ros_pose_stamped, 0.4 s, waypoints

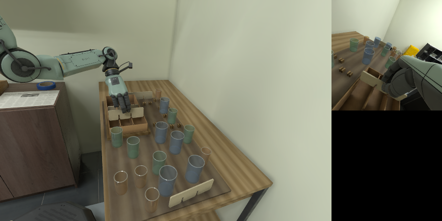R 447 -264 923, 6 -17 -98, -79 -61 5, 0, tips 20 47 148, 30 65 150, 8 66 149, -13 52 67. Base. Camera -159 -619 1331, 84 21 -50, 30 -95 10
pose: {position: {x: 0.4468, y: -0.2635, z: 0.9232}, orientation: {x: 0.896, y: -0.436, z: 0.066, w: 0.062}}
gripper: {position: 0.0000}
thumb: {thumb_x: 0.0196, thumb_y: 0.0474, thumb_z: 0.1479}
index: {index_x: 0.0301, index_y: 0.0654, index_z: 0.1496}
middle: {middle_x: 0.0078, middle_y: 0.0658, middle_z: 0.1491}
ring: {ring_x: -0.0134, ring_y: 0.0516, ring_z: 0.0673}
base: {forward: 0.0000, left: 0.0000, turn_left: 0.000}

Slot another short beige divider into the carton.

pose: {position: {x: 0.4469, y: -0.2638, z: 0.9172}, orientation: {x: 0.895, y: -0.437, z: 0.068, w: 0.058}}
thumb: {thumb_x: 0.0215, thumb_y: 0.0603, thumb_z: 0.1429}
index: {index_x: 0.0289, index_y: 0.0591, index_z: 0.1472}
middle: {middle_x: 0.0074, middle_y: 0.0597, middle_z: 0.1461}
ring: {ring_x: -0.0134, ring_y: 0.0516, ring_z: 0.0672}
base: {forward: 0.0001, left: 0.0000, turn_left: 0.000}
